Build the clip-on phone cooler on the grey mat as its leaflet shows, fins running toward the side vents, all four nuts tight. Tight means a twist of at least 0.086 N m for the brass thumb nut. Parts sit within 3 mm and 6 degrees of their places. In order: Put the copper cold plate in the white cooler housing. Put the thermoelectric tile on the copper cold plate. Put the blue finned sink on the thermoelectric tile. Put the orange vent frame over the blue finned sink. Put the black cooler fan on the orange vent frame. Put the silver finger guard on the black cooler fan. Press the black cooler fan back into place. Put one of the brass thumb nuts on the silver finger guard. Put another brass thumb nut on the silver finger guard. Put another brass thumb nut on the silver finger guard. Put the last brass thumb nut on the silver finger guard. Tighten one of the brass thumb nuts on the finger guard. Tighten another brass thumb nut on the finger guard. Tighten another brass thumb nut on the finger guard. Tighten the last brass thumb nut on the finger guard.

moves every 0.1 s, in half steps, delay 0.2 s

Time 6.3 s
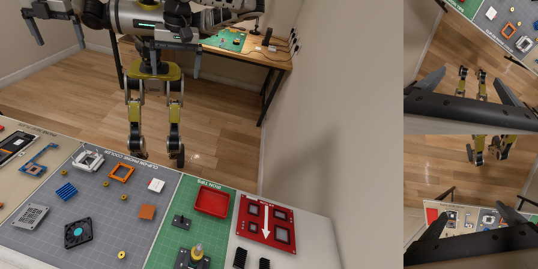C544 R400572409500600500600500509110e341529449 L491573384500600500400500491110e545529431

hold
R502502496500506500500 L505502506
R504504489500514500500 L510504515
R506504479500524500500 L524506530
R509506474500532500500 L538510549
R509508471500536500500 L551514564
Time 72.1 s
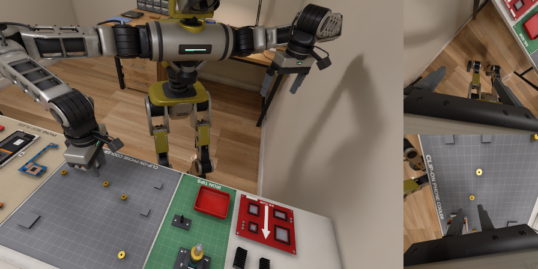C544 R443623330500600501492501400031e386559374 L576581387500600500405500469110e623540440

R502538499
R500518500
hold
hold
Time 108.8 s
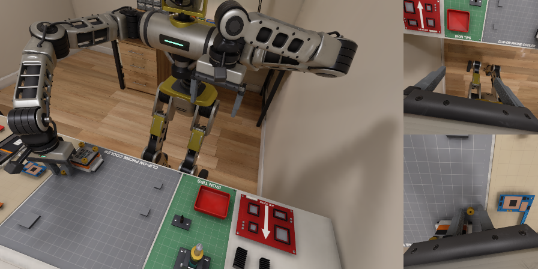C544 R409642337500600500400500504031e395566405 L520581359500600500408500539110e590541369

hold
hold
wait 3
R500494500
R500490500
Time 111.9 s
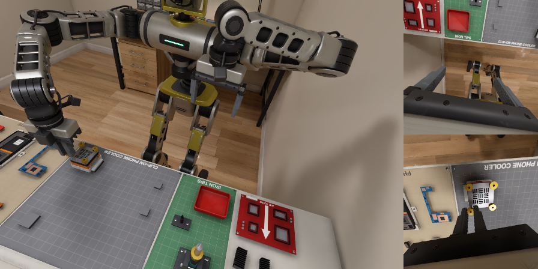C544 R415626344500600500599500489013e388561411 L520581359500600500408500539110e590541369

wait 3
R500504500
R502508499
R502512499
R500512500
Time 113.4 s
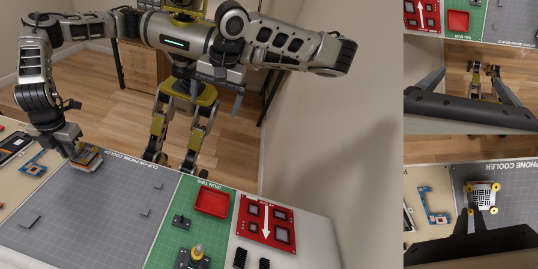C544 R415629344500600500599500486013e389562411 L519581359500600500408500539110e590541369

R500504500500614500500 L425542496477498507500
R500504500500616500500e503490497 L411550495471496509500
R500504500500616500500 L404552496468496512500
R501504502500616500500 L401554496468496512500e405476464
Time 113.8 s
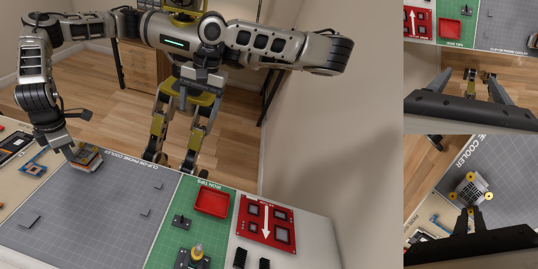C544 R415629344500600500566500425014e389562411 L509587359497599489407501538084e583538365

R500504500500614500500 L400554498468496512500e389478467
R502504499499614498500 L400554498468496512500e376488470
R502504499499616498500 L401554496468496512500e368500477
R502504499500616500500 L401552496468496512500e363510487
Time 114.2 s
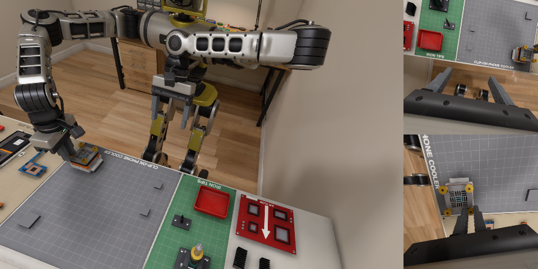C544 R415629344500600500489500401014e389560410 L489598358490593466406502534084e562534357

R500504500500614500500 L401552496468496512500e361520496
R500504500500614500500 L401552496467496513500
R500504500500616500500 L401552496467496513500
R500504500500616500500 L401550499468496512500
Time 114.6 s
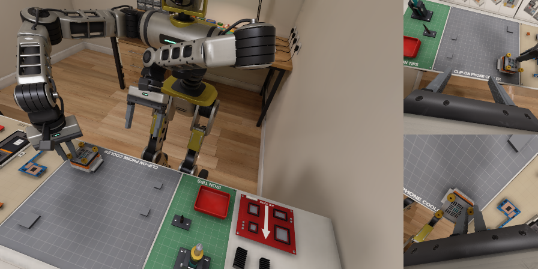C544 R415629344500600500419500442013e389559410 L468609358484582445405502531084e533535354

R500504500500614500500 L403546502470496511500
R500504500500614500500 L412542505478498508500
R500504500500616500500 L420540509488498505500
R500504500500616500500e504488499 L427538511e447564525
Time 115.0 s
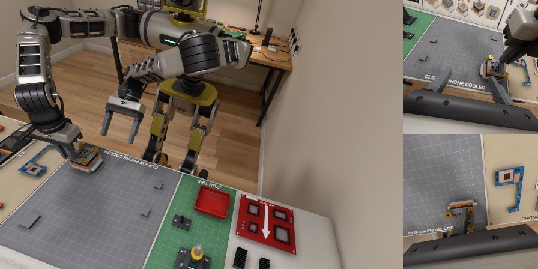C544 R415629344500600500405500531013e390558410 L445621358480564426404501527084e506545360

R500504500500616500500 L432534514e465572517
R500504500500614500500 L448528511e475568514
R500504500500614500500 L464518508e484542512
R500504500500614500500 L483508502
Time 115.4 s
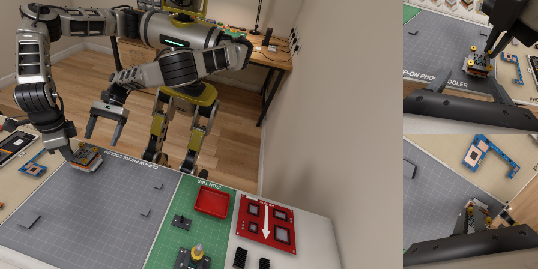C544 R415629344500600500451500587013e390556410 L431628361479562424404500526084e494558366

R500504500500614500500
R500504500500614500500 L500500500
R500504500500608500511
R500504500500568500500
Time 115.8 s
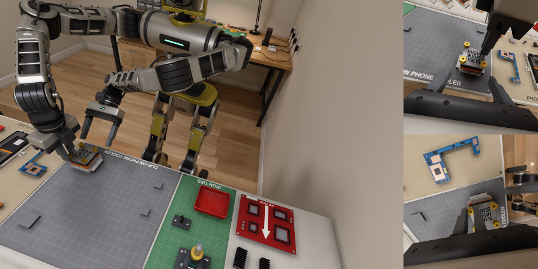C544 R415629344500600500541500591013e391554409 L426631362479562424404500526084e491564368

R500500500500526500500
hold
hold
R500500500
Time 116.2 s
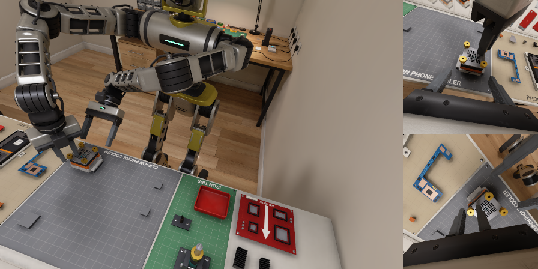C544 R415630344500600500575500567024e391553409 L426631362479562424404500526084e491564368

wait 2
R500500500500454500500 L499508493
R500500500500408500500 L497514487
R500502500500388500500 L495520483500502500500
R500502500500386500500 L495520483
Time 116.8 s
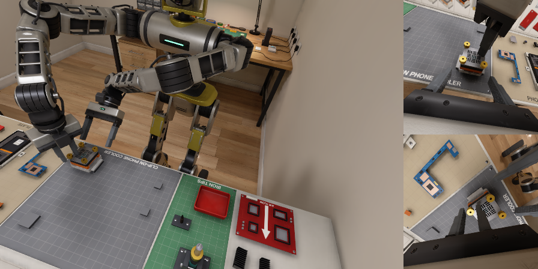C544 R415629344500600500558500582024e391554409 L426632361479562424404500526084e491564368

R500500500500386500500 L495522483
R500500500500388500500e498504501 L495520483
R500500500500388500500 L494520484
R502500499500386500500 L497516487
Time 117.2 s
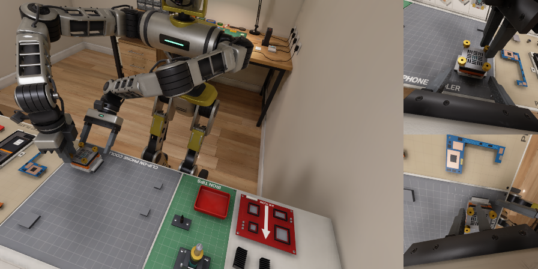C544 R415630344500600500488500599024e390556410 L425635358479562424404500527084e492566368

R500500500500386500500 L498508491
R500500500500388500500 L499502496498502501466
R500500500500388500500 L500500500
R500500500500386500500 L501500502500500500500
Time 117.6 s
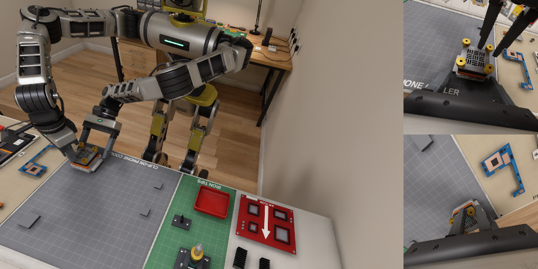C544 R415630344500600500419500558024e390558410 L424639355479562424404500527084e492569368

R500500500500386500500e500500500 L500500500
R500500500500386500500
R500500500500388500500
R498500501500388500500
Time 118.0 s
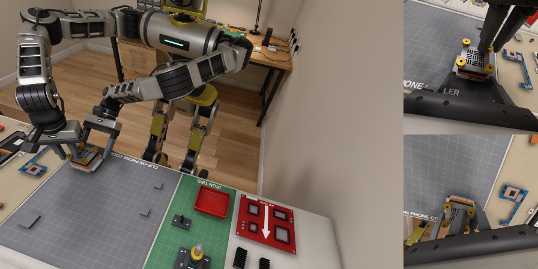C544 R415630344500600500405500469024e390559410 L424639355478561424404500528083e492569368

R500500500500386500500
R500500500500386500500
R500500500500388500500
R500500500500388500500
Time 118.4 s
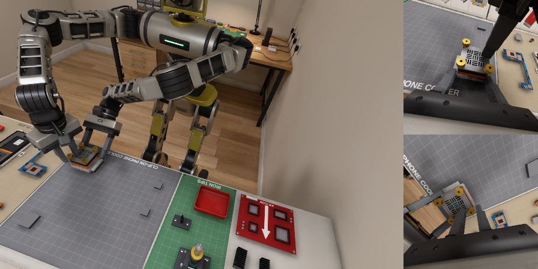C544 R415630344500600500459500409024e389560410 L424639355478561424404500528066e492569368

R500500500500386500500
R500500500500386500500e500498500
R500500500500386500500
R502500499500388500500
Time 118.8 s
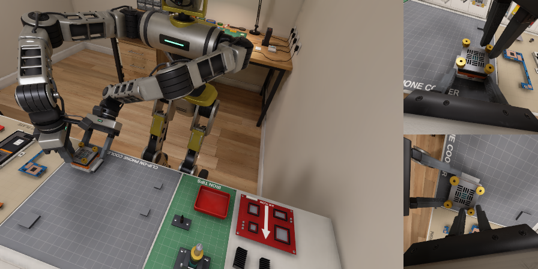C544 R415629344500600500540500408024e389562411 L424639355478561424404500528066e492569368

R500502500500388500500
R500500500501386502500
R500500500501386502500
R500500500500394500500
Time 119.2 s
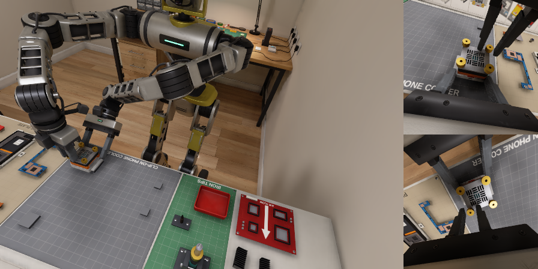C544 R415630344500600499591499458024e388562411 L424639355478561424404500528066e492569368

R500500500500434500500
R500500500500476500500
R500500500500496500500
hold
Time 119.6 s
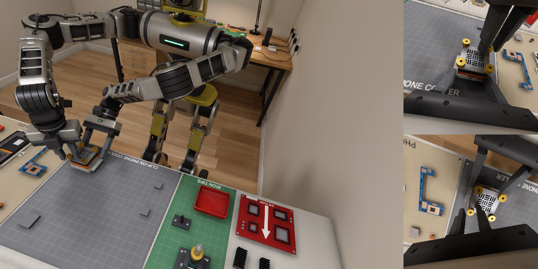C544 R415630344500600500596500527024e388563411 L424639355478561424404500528066e492569368

R500500500500502500483
R500498500500506500500
R500496500500518500500
R500496500500554500500
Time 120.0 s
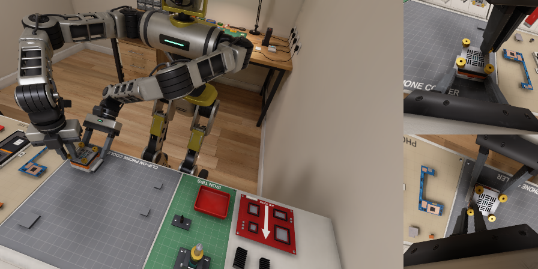C544 R415630344500600500596500527014e388563411 L424639355478561424404500528066e492569368

R500496500500590500500e502492499
R500496500500608500500
R500496500500614500500
R502496499500614500504
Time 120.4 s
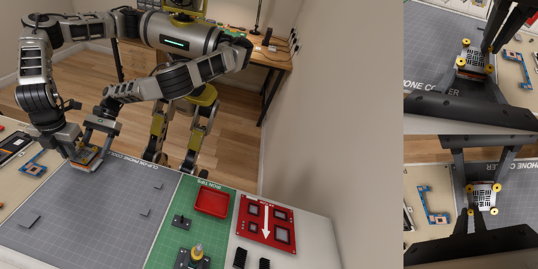C544 R415629344500600500600500491013e388563411 L424639355478561424404500528066e492569368

R502498499499614498500e502490499
R500498500499614498500
R500496500500612500500
R500498500500612500500
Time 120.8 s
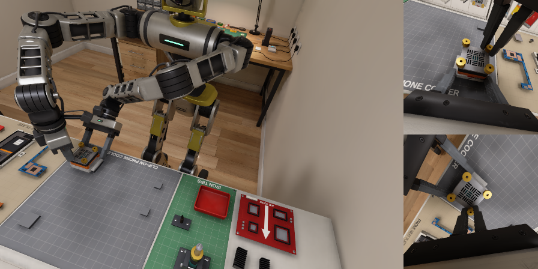C544 R415629344500600500551500414014e389562410 L424639355478561424404500528066e492568368

R500498500500614500500
R500498500500614500500
R500496500500614500500
R500496500500614500500e503490497
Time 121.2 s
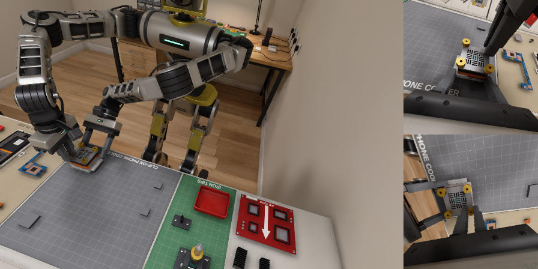C544 R415629344500600500481500402014e389561410 L424639355478561424404500528066e492568368

R500496500500614500500
R500496500500612500500
R500498500500612500500
R500498500500614500500e505488496
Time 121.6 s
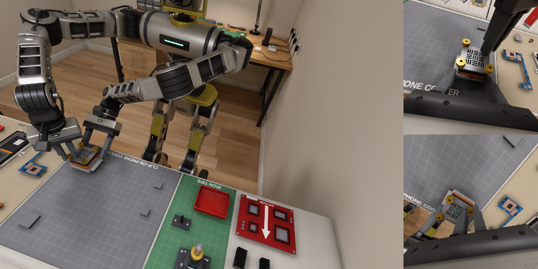C544 R415629344500600500409500458014e389560410 L424639355478561424404500528066e492569368

R500498500500614500500
R500496500500614500500
R500496500500614500500
R500498500500614500500
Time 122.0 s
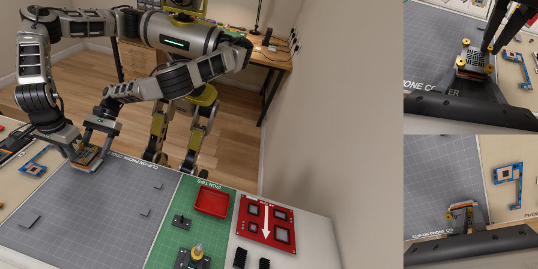C544 R415630344500600500408500538014e390558410 L424639355478561424404500528066e492569368

R500498500500612500500
R500498500500612500500
R500496500500614500500e504486499
R500496500500614500500
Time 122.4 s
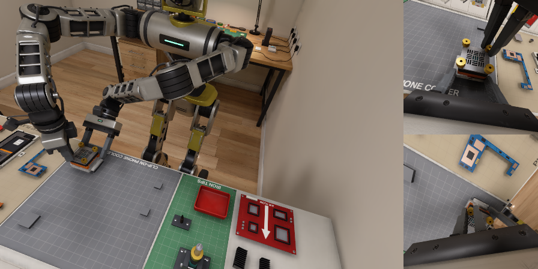C544 R415630344500600500466500594014e390557410 L424639355478561424404500528066e492569368

R500496500502614499500
R500498500502614499500
R500498500500606500500
R500496500500566500500
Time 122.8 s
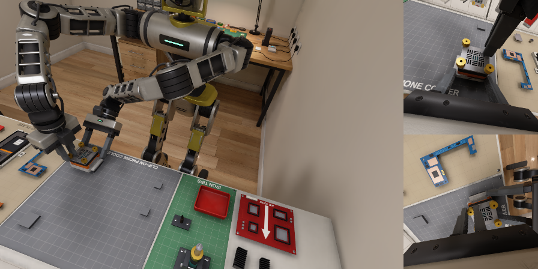C544 R415630344500600500538500593014e391555410 L424639355478561424404500528066e492569368

R500496500500524500500
hold
hold
hold
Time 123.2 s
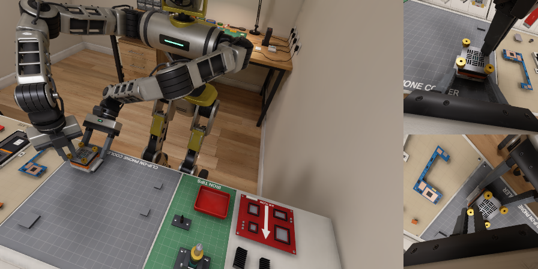C544 R415630344500600499578500563014e391554410 L424639355478561424404500528066e492569368

R500498500
R500496500
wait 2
R500496500500496500511
R500496500500484500500
R501498502501446502500e503498497
R501502502501408502500
R500502500500390500500
